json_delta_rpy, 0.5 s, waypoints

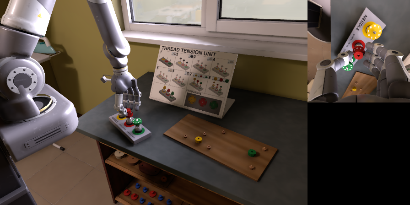R 429 74 865, 0 0 -100, 91 41 0, 33, tips 0 -29 176, 30 27 178, 0 27 178, -30 27 178. Camera -31 -678 1406, 54 66 -51, 74 -67 -9

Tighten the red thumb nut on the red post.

{"arm": {"position": {"x": 0.6, "y": -0.4, "z": -0.2}, "rotation": {"roll": 0.0, "pitch": 0.0, "yaw": 63.6}, "thumb": {"thumb_x": 0.0, "thumb_y": -0.2, "thumb_z": 0.0}, "index": {"index_x": 0.0, "index_y": -0.4, "index_z": -0.6}, "middle": {"middle_x": 0.0, "middle_y": 0.1, "middle_z": -0.1}, "ring": {"ring_x": 0.0, "ring_y": 0.3, "ring_z": 0.1}}}
